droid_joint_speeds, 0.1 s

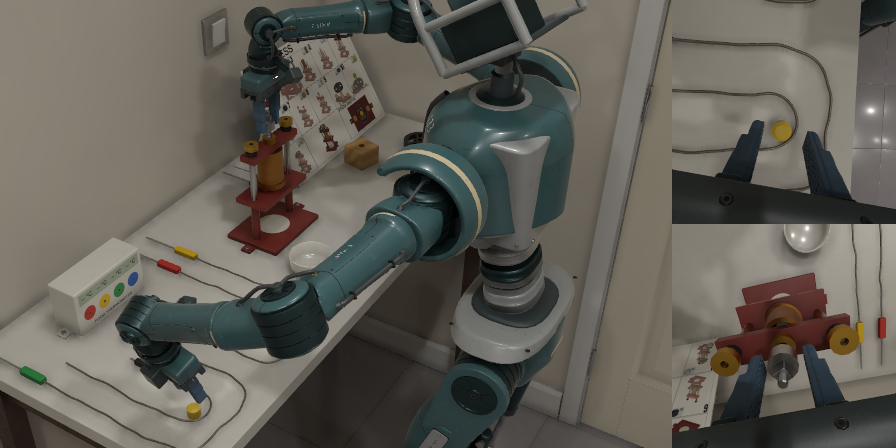R joints 102 14 -95 68 -78 93 -128, 545 -59 1116, 0 0 -100, -2 100 0, 37. L joints 95 87 -120 91 -69 69 -104, 344 470 914, -6 -34 -94, -99 17 0, 40. Torso joints 466. Base. Camera -448 1280 2021, 43 -70 -57, -85 -52 0

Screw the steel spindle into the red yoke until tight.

[0.00, 0.01, 0.01, -0.01, 0.00, 0.01, -0.11, 0.66, 0.00, 0.00, 0.00, 0.00, 0.00, 0.00, 0.00, 0.64, 0.000, 0.000, 0.000, 0.00]
